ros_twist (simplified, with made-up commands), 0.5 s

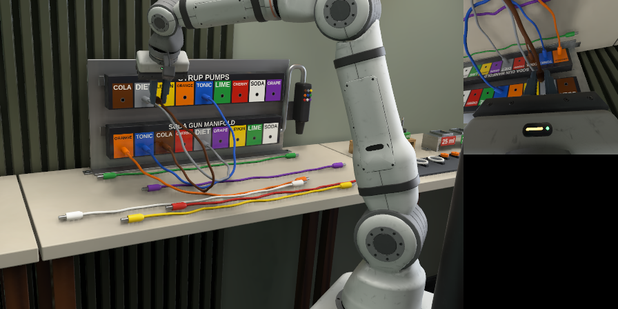R 643 -10 214, 41 -31 -86, 59 81 -1, 14. Base. Camera -145 845 421, 53 -80 -28, -82 -57 5

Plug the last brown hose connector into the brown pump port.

twist: {linear: {x: 0.124, y: 0.048, z: -0.016}, angular: {x: 0.04, y: 0.04, z: 0.23}}
gripper: {position: 0.000}
cmd_vel: {linear: {x: 0.000, y: 0.000}, angular: {z: 0.000}}
